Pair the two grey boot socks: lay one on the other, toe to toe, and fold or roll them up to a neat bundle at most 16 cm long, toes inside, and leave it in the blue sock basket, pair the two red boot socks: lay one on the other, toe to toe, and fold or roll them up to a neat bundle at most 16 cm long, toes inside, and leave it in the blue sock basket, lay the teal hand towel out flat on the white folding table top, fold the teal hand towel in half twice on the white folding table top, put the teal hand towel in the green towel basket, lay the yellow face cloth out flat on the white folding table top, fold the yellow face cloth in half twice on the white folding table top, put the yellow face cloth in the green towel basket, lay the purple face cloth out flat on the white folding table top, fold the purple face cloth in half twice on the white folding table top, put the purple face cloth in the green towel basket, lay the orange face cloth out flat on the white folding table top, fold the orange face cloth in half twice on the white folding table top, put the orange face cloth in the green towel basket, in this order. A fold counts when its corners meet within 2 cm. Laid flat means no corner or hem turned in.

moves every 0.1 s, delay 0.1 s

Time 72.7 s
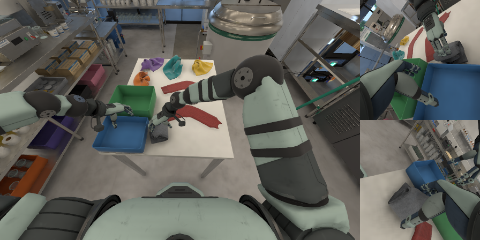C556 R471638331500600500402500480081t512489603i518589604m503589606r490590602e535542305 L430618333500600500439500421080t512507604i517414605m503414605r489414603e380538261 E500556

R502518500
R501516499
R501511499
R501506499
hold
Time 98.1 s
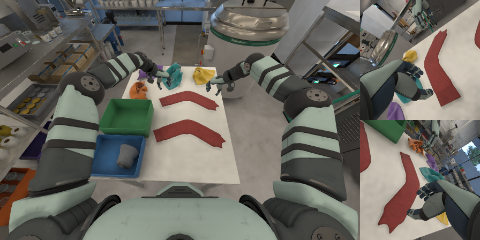C556 R544624383500600500421500561041t512512605i518566605m504566605r489567602e580564304 L473619392500600500416500446042t512488604i517434605m504433605r489433602e434555311 E500556

hold
hold
R499502499 L500502499
R500504498 L500505498
R501508498 L500511498
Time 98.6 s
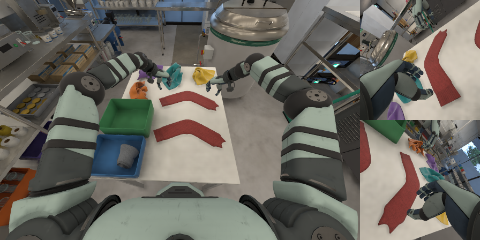C556 R544625383500600500421500562041t512512605i518566605m504566605r489567602e580564305 L473619392500600500416500446042t512488604i517434605m504433605r489433602e434555311 E500556

R501513498 L499516499
R501517499 L500520499
R501520499 L500523499
R501519499 L500524500
R502520498 L500524500
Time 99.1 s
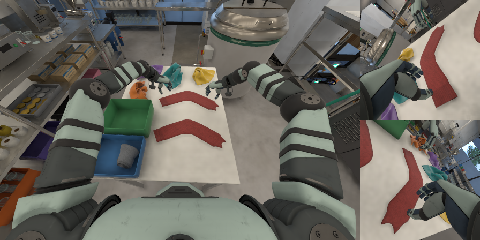C556 R545633383500600500421500561041t512512605i518566605m504566605r489567602e580568305 L473629392500600500416500446042t512488604i517434605m504433605r489433602e434560313 E500556

R502519498 L500524499
R502520498 L499524499500501500500
R501519498 L500523499
R501520498 L500523499
R501517499 L500521499
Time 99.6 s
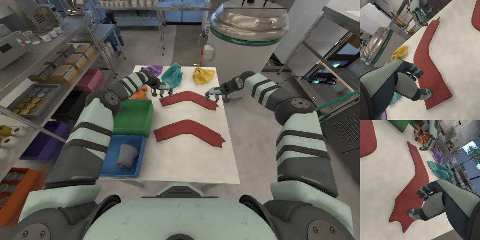C556 R546644383500600500421500562041t512512605i518566605m504566605r489567602e580573306 L473642393500600500415500447042t512488604i517434605m504433605r489433602e437571314 E500556

R501515498 L499518498
R500510498 L500512498
R500506498 L500507498
L500503497
hold
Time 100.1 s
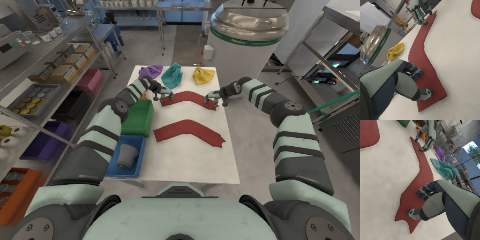C556 R546650383500600500421500562041t512512605i518566605m504566605r489567602e579577306 L473650394500600500415500447042t512488604i517434605m504433605r489433602e440580314 E500556

hold
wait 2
L499498496
hold
L499498496
hold
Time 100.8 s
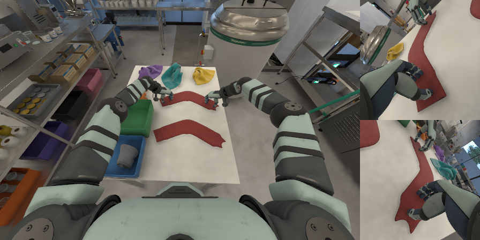C556 R546650383500600500421500562041t512512605i518566605m504566605r489567602e579577306 L473650393500600500415500447042t512488604i517434605m504433605r489433602e440580314 E500556

hold
hold
R499500498
R499501498 L500501497
R499502498 L500502497
R500502498 L499502497
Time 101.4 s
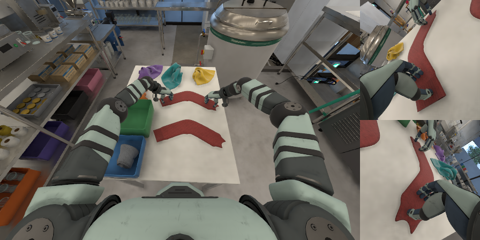C556 R546651383500600500421500562041t512512605i518566605m504566605r489567602e579577306 L473651393500600500415500447042t512488604i517434605m504433605r489433602e440580314 E500556

R500502498 L499501497
R500502498 L499502497
R499503499 Li500499500
R499503499
R499503499 Li501499500
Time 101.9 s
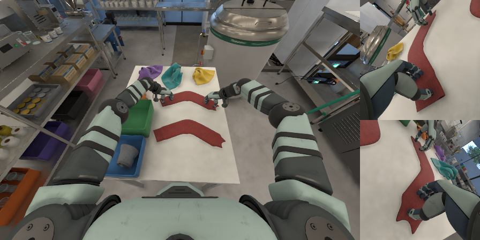C556 R546652384500600500421500562042t512512605i518566605m504566605r489567602e579578307 L473651394500600500415500447042t513488604i517434605m504434605r489433602e440581314 E500556

R500503498500500500500m500501500
R500503498i500501500
L500502497
Rt501500500m500501500
hold
Li500499500
R499503499t500504500i500497500m500497500r500497500 Lt500497500i500503500m500503500r500504500
R498503499t500505500i500495500m500496500r500495500 L500503497t500495500i500505500m500505500r500505500
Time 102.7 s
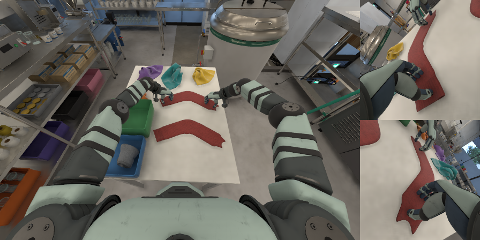C556 R546652384500600500421500562042t512512604i518566605m504566605r489567602e579579307 L473651394500600500415500447042t513488604i518434605m504434605r489433602e441581314 E500556

R498503499m500496500 L501503497r500505500
R498503500t500505500i500495500m500496500r500495500 L501503496t500495500i500505500m500504500r500506500
R498503500i500496500m500496500r500495500 L502503496t500496500i500504500m500504500r500506500
R498503500t501504500i500496500m500496500r500495500 Lt500496500i500504500m500504500r500506500
R498503499t501505500i500496500m500496500r500496500 L502503496t500496500i500504500m500504500r500506500
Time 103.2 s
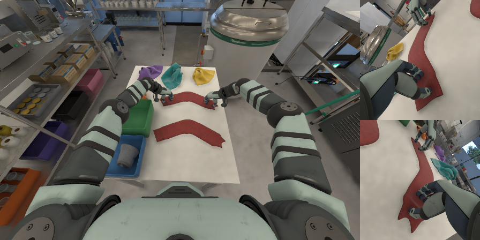C556 R546652384500600500421500562032t512516604i518561605m504561605r489560602e578579307 L474651394500600501415500447032t512483604i518439605m504439605r489441602e441581314 E500556

R498502499i500496500m500496500r500496500 Lt500495500i500504500m500504500r500506500
R498503499t500505500i500496500m500496500r500496500 L502503496t501495500i500504500m500504500r500506500
R497503500t500505500i500495500m500496500r500496500 Lt501495500i500504500m500504500r500506500
Rt500505500m500496500r500496500 L502502496t501495500i500504500m500504500r500506500
R498502500t500505500i500495500m500496500r500496500 Lt501495500i500504500m500504500r500506500
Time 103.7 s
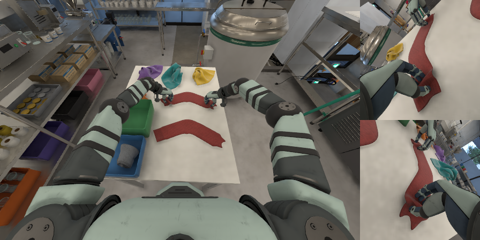C556 R545652385500600500421500562022t512520605i518555605m504555605r489554602e576579308 L475651394500600500415500447021t512479605i518445605m504445605r489450603e441581314 E500556

R498503500t500505500i500495500m500496500r500496500 L502503497t501495500i500504500m500504500r500506499
R498503500t500505500i500495500m500496500r500495500 L502502497t500495500i500504500m500504500r500506499
R498502499t500505500i500495500m500496500r500495500 L502502496t500494500i500504500m500504500r500506500
R498503499500499500500t501506500i500495500m500496500r500495500 Lt500494500i500504500m500504500r500505500
R498503499t501506500i500495500m500496500r500495500 L501503497t501494500i500505500m500504500
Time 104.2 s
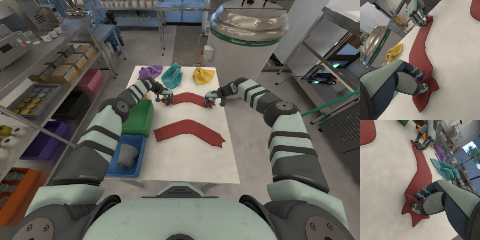C556 R544652386500600500421500562010t512527605i518548605m504550605r489547602e575579308 L476651393500600500415500447009t512473605i518451605m504451605r489459602e441580314 E500556

R498503499t500506500i500494500m500496501r500495500 L502503497499500500500t501494499i500505500m500504500
R498503499t500506499i500494499m500495500r500495500 Lt501493499i500505500m500504500
Rt500507500i500494499m500495500r501495500 L501503496t501493500i500506499m500505500
Rt500503499i500495498m500494499 Lt501497499i500506498m500505500
Rm500494499 Li500506498m500506500
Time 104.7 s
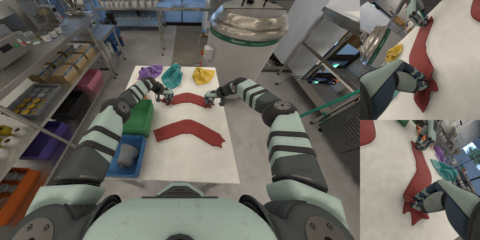C556 R543651386500600500421500561001t512530606i518543606m504544606r489540602e574579309 L477651393500600500415500447002t512470606i518456606m504455606r489462602e442580315 E500556

Rt501514496i499493498m500496498r500499500 Lt501494498i499502499m500502499
Rt503529489i498487494m501493496 Lt502477492i498510496m500505496
Rt505541479i496480489m501490493 Lt505463483i498517492m500508494
R500503498t506543475i496476487m501488493 Lt507457475i498522488m501511493
hold
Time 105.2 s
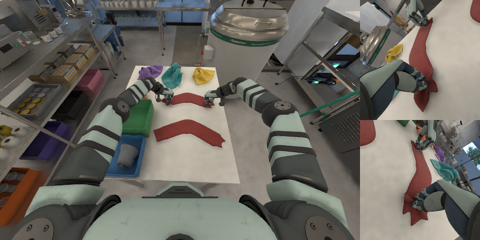C556 R543651386500600500421500561000t512531606i517543606m504543606r490538602e574579309 L477651393500600500415500447000t511469606i517456606m502456606r489462602e442580315 E500556

hold
Lt507459476i498523488
hold
hold
hold
L500503497
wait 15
R500500498 L500500497
R500496498 L500497497
R500490498 L500491496t506459476
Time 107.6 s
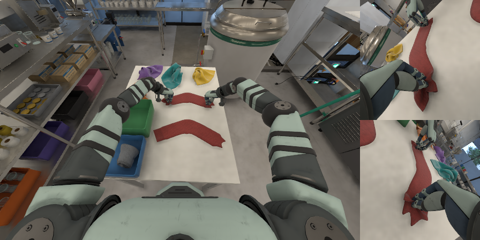C556 R543651386500600500421500561000t512532606i519542606m503543606r490538602e574579309 L477651393500600500415500447000t512468605i518456606m501456605r489462602e442580314 E500556

R500482496500501500500 L500484495
R499477493 L500478493
R498475492 L500476491
R498475491 L500475491i497525487
R498475489499499500500 L500475490500501500500
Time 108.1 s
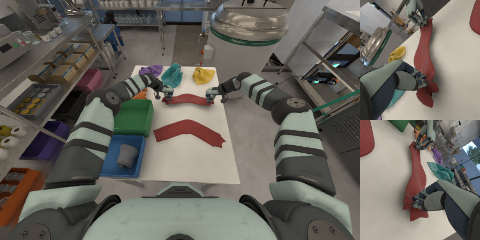C556 R543643384500600500421500561000t511533605i519542605m503543606r490538602e579573306 L477643390500600500415500447000t512466605i518455606m501458605r489462602e437569314 E500556

R498475486 L500475488
R498475484500499500500 L500475485500502500500
R498476482500499500500 L499476483500502500500
R498478480 L499478483500502500500
R497481479500499500500e511495492 L499481482
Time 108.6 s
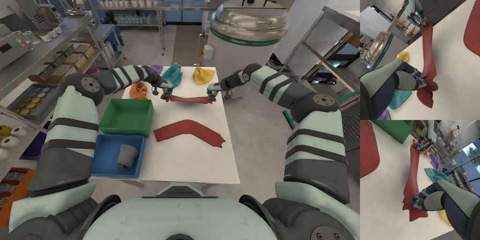C556 R542630377500600500420500560000t511533605i519542605m503543606r490538602e586565302 L478630384500600500414500449000t512466605i518455606m501458605r489462602e432554311 E500556

R497485479 L500485482500502500500
R498490479499498500500 L499489481
R498493478 L499493479500502500500
R498495476500498500500 L498495477
R498495474 L499496476500502500500
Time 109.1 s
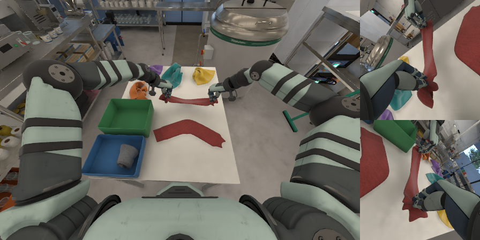C556 R541623367500600499419501558000t511533605i519542605m503543606r490538602e594562296 L477623375500600500413500452000t512466605i518455606m501458605r489462602e427544306 E500556

R499496472500498500500 L498495474
R499497472 L498496473499502500500e488490491
R499498472499499500500 L498497473e487492491
R498498472499498500500 L498498473500502500500m503510495
R498498473 L497498473
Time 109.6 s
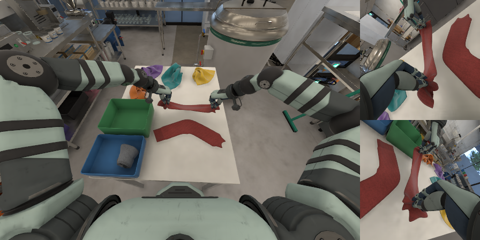C556 R540621353500600500417500556000t511533605i519542605m503543606r490538602e602562288 L477621362500600499411500454000t512466605i518455606m501458605r489462602e420537301 E500556

R499499474500499500500 L497499475
R499503476 L498504476t506460476
R499509477500501500500 L499509478
R498515479 L499514480
R498519480499502500500e507512493 L498518480500499500500
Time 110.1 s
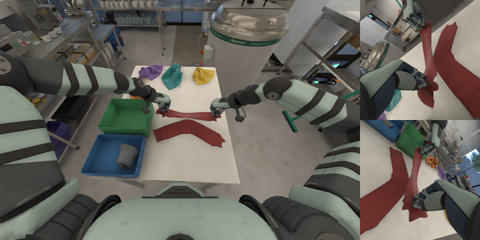C556 R539623340500600500417500555000t511533605i519542605m503543606r490538602e608563282 L476623350500600500411500455000t512466605i518455606m501458605r489462602e416533297 E500556

R499519481500502501500e507515492 L498520480m503510494
R499519481 L498519481
R500519481501501501500 L499519481500499499500
R500520482501501501500 L499520482501499498500
R500520484501501502500 L498520484501499498500
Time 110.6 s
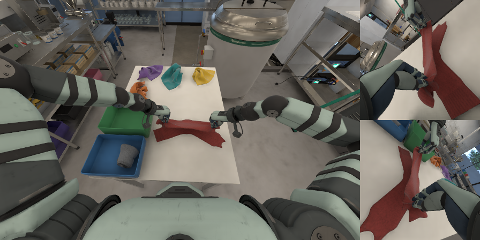C556 R539633331499600500418499558000t511533605i519542605m503543606r490538602e612569276 L476633340501600500411500454000t513465605i519455606m502458605r489462602e413536298 E500556

R499520485501501502500 L498520485501499498500
R499521487501501501500 L498521486
R500522488501500501500 L498521488501499499500
R500520491501500501500 L498519491501499499500
R500518492 L499517492
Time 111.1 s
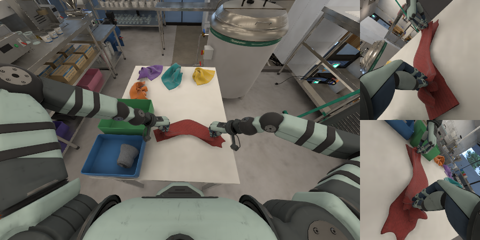C556 R539644324497600502419496559000t511533605i519542605m503543606r490538602e614575272 L475644333503600502412504452000t513465605i519455606m502458605r489462602e411543301 E500556

R500513495 L499511494500499499500
R500509496 L499507496
R500503498501500501500
hold
hold
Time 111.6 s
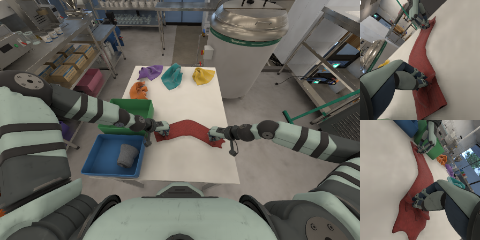C556 R539651322496600503419495559000t511533605i519542605m503543606r490538602e615577271 L475650331504600502413505451000t513465605i519455606m502458605r489462602e410547302 E500556

L499501499
hold
hold
R499501499
hold
hold
L499501499
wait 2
R500501498t507536480i497481489m501491494r499503500 Lt505465480i497522489m502507495r500497501
R501501498t504514493i499501499m501505498r499513502 L498501498t502487493i499502498m501494499r499490501
R502501497t502487499i500519501m500516500r499525501 L497501498t500514500i499484500m500483501r499478501
R502500497t503475500i500526500m501520501r500527500 L496501498t500525500i499480500m500480501r499471501
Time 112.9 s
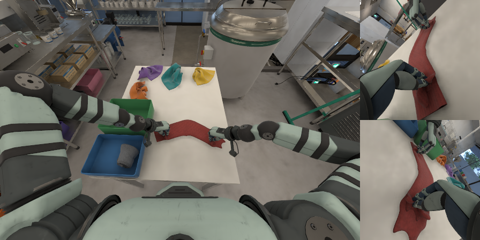C556 R539651321496600503419495559000t510534605i518543606m501544605r489541603e615577271 L475650331504600502413505451000t513465605i519453607m503456605r489459603e410548303 E500556

R502500498t503470500i499524499m502518500 L497500498t500530499i499481498m500482500r501480499
R502500498t502474499i498520497m502519499r501510499 L497500498t500524498i499486498m500486499
R503501497t501481498i499508499m502514499r501504499 L497500498501500500500t500516498i500494499m500493500r501496499
R503501496t500487498i500501500m500504500 L497500498t499509498i500498500
R503500497t500496500i501496501m499499501r500499500 L497499498t500501500i500502500m500501500r500499500
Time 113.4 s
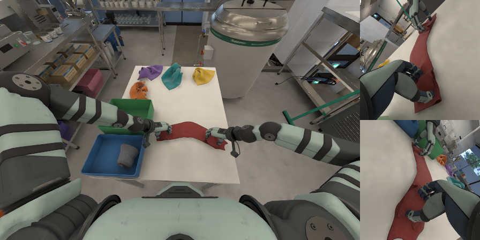C556 R540651320496600503419495559053t514506604i517573604m504572605r489568603e616577269 L473650330504600502413505451051t513495603i517431605m503432605r489432602e409548302 E500556

R502501497t500517500i500489500m499494500r500496500 L498500498t500484500i500509499m500505499r500504500
R502501497t501534496i500483498m500491499 L498501498t502470498i500515498m500508498r500506500
R502501497t502541491i500479497m500489498 L497502497t500500501i500498500m500499500r500499500
R502501497t502529491i500484496m500489498r500497500 L497502498t500506501i500493501
R502500497t501510497i500492498m500491499r500494500 L497502498t500497500i500503500m500503500r500499500
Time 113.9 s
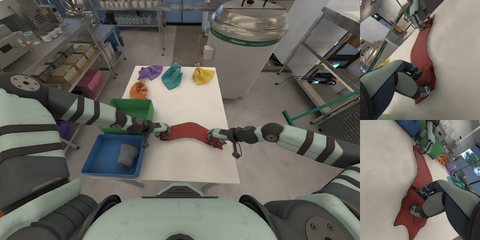C556 R542651319496600503419495559018t514530601i517556604m503564604r490565602e616577267 L472651330504600503413505451027t514479603i517441604m503436604r489435603e408548302 E500556

R502500497t499496503i500497500m500493500r500491500 L497502498t501480496i500514498m500509499r500505500
R502501498t499492504i500498501m500497501r500489500 L496501497t501482496i500513498m500508499r500509500
Rt499492504i500499501m500498501r500491500 Lt500492498i500507499m500504500r500510500
R501500499t499493503r500493500 Lt499502501m500502501r500510500
Rt499495502i500501501m500499501 Lt499506502i500500501m500501501
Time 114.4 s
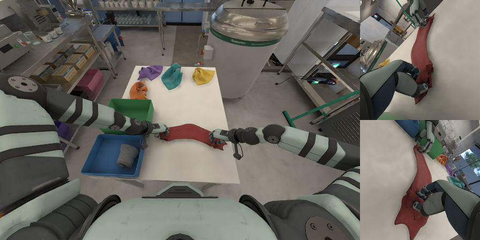C556 R543651319495600503419495559008t514532601i518551604m503555604r490554602e617577266 L471651329504600503413505451014t514470601i517446604m503441604r489440603e407548301 E500556

Rt499495502
R500501499r500498500 Lt500504501m500501500r500503499
Lt500503501
Rm500499500r500498500
Rt500497501 Lt500502501i500499501
hold
R500501499499500499500
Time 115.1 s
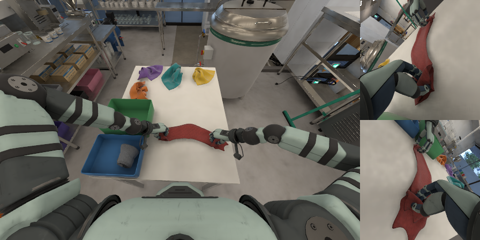C556 R543651319495600503419495559012t513528603i518552605m503554605r490549603e617577266 L471651329504600503413505451021t513477604i517446605m503442605r489448602e407548301 E500556

R500499499 L499499500r500501500
R500497500 L500497500m500502500
R501492500500500499500 L501492499499501501500r500502500
R501487499500500498500r500499500 L502488499499501502500
R500485499499500498500 L502485500i500501500
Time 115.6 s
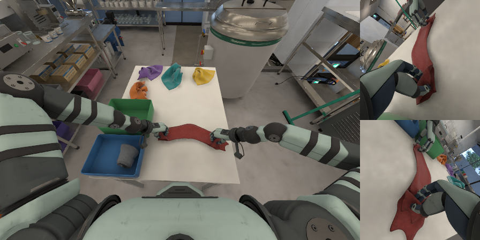C556 R543649318497600502419496559015t513526604i518552605m503554605r490548603e617576266 L471649329504600502412504452021t513478604i517445605m503443605r489449602e407547300 E500556

R499484499 L502483500499500501500
R498484500499500499500t500497500i500503500m500502500r500508500 L502483500499500501500
R499485500499500498500t500494500i500507500m500505500r500507499 L502484500500500502500t500501500i500496500m500498501r500491500
R499486499t500491500i500510500m500509500r500511499 L501485500t500505500i500492500m500495501
R499488498499500499500t500489500i500511500m500511500r500512500 L501486500499500501500t500508500i500489500m500492500r500487500
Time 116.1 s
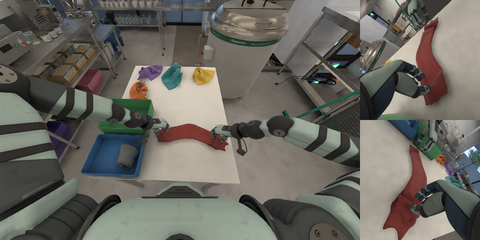C556 R543641319500600500419500559022t513522604i518557605m503557605r490554602e617573266 L472641329501600501412501452022t513478604i517444605m503443605r489446602e409539298 E500556

R499491499t500489500i500510500m500511500r500514500 L500489500t500511500i500489500m500490500r501489500
R499495500 L500493500i500492500m500492500r500490500
hold
R500499499r500502500
hold
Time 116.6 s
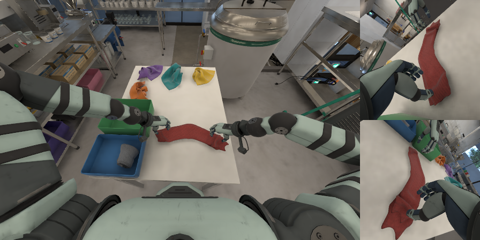C556 R543638318500600499419501559046t513510604i518568605m503569605r489569602e617572267 L472637330500600500412500452046t513490604i517432605m503432605r489431602e410536296 E500556

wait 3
L500500500
L500500501
hold
L499500500
L499500499
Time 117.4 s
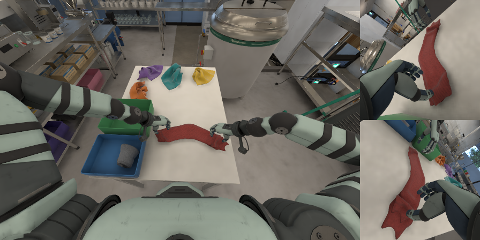C556 R543638318500600499419501559046t513510604i518568605m503569605r489569602e617572267 L473637330500600500412500452046t513490604i517431605m503432605r489431602e410536296 E500556

hold
R498500500t500497500i500504500m500503500r500503500 L500500499
R496501501501500501500t500493500i500507500m500506500r500507500 L500501499
R494503502502500502500t500493500i500508500m500507500r500508500 L501504500
R491505504503500504500r500505500 L501508500
R489508505504500505500 L502510500
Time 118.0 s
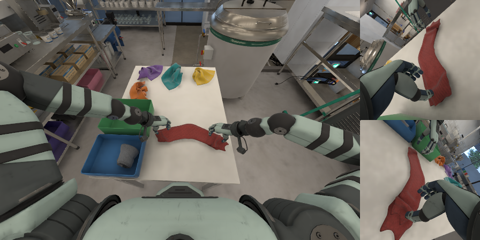C556 R542639319499600501419499559057t513505604i518574605m503574605r489575602e616572267 L473638330500600500412500452046t513490604i517431605m503432605r489431602e410536297 E500556

R489510504505500506500 L502512500
R492511503505500506500t500499500 L502513499
R496512501503500504500 L500514499
R499513500502500502500 L499514499
R500513499 L499515499
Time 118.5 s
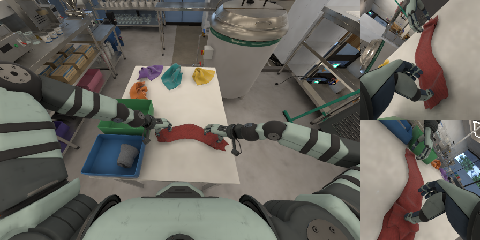C556 R537645322490599507420487558062t513502604i518577605m503576605r489577602e616576267 L474645330500600500412500452046t513490604i517431605m503432605r489431602e412541300 E500556

R500511498 L500512499
R499507499 L500508499
R499503499 L500504499
hold
hold
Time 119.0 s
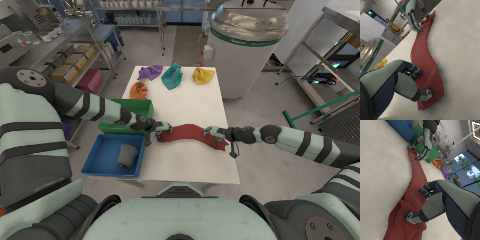C556 R537649322489599508420486558062t513502604i518577605m503576605r489577602e616578268 L474650330500600500412500452046t513490604i517431605m503432605r489431602e413546303 E500556

R501500498
R502500498
R504500497
R506499495500500501500
R507499494
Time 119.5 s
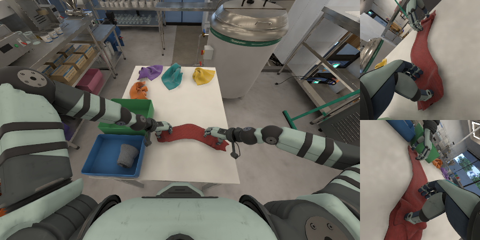C556 R539650321489599508420486558062t513502604i518577605m503576605r489577602e617578267 L474650330500600500412500452046t513490604i517431605m503432605r489431602e413546303 E500556

R507500495
R507500495
R507500496
R505500496
R503500497 Lt500500501
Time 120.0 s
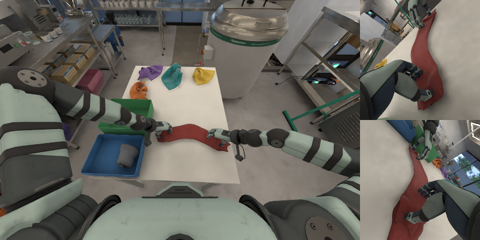C556 R543650319488599508420486558061t513503604i518577605m503576605r489577602e618578262 L474650331500600500412500452046t513490604i517431605m503432605r489431602e413546303 E500556

hold
hold
Rt500498500 Lm501499500
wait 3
Rt500498500 Lt500500499m499500500
R500498499t500495500i500503501m500503501r500503500
R501496499499499499500t500493500i500504501m500504501r500504500
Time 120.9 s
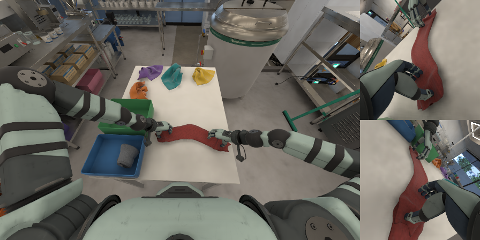C556 R543650318489599508420486558062t513502605i518577605m503576605r489577602e619577261 L474650331500600500412500452046t513490605i517431605m504431605r489431602e413546303 E500556

R501493498499498498500t500493499i500503500m500504500r500504500
R500490498498497496500t500497500 Lm500501500
R501491497497496495500t500501500
R501496496497497495500
R502502495498497496500t500502500
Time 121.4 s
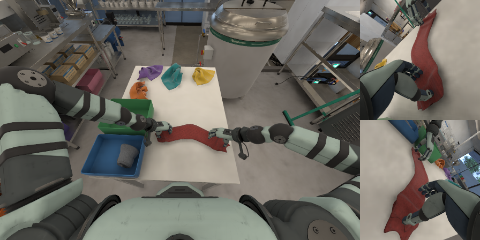C556 R544646317494600504416493555072t513496604i518580605m503581605r489581602e618576262 L474650331500600500412500452046t513490604i517431605m503431605r489431602e413546303 E500556

R502507495498497496500
R502509496498498496500 Lt499500500
R501508497498499497500
R500505498
hold
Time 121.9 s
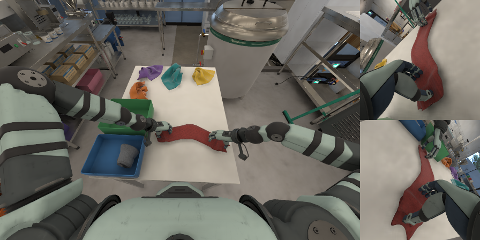C556 R545650315500600500414500552070t513498604i518580605m503581605r489581602e617575265 L474650330500600500412500452046t512490604i517431605m503431605r489431602e413546303 E500556

hold
hold
Lt501500500
hold
R500499500
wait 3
R499500499
R499502499
R499503499 Lt500500501
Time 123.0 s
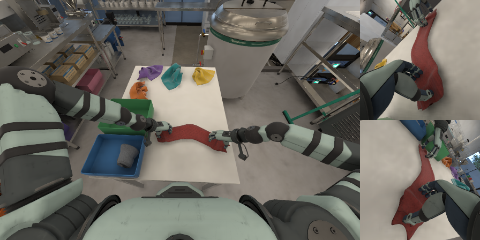C556 R546650316500600500414500552070t513498604i518581605m503581605r489581602e617575265 L474650330500600500412500452046t513490604i517431605m503431605r489431602e413546303 E500556

R500503499
R500503499
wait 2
R500503499m500500501
Lt500500499
Ri499500500 Lm500500499
